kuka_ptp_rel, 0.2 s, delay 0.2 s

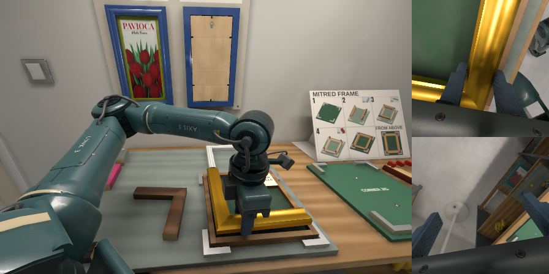R joints 3 141 23 86 -37 111 -164, 323 -355 337, 0 0 -100, 0 100 0, 110. L joints 109 46 -93 125 -75 91 32, 351 146 57, 4 0 -100, -73 -68 -3, 35. Torso joints 253. Base. Head 37 24. Camera 103 56 366, 73 56 -40, 61 -79 0

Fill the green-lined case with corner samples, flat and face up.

L: PTP_REL {A1 -0.14, A2 0.28, A3 -0.10, A4 0.66, A5 -0.82, A6 -0.46, A7 0.36}
L: GRIP(23.6)
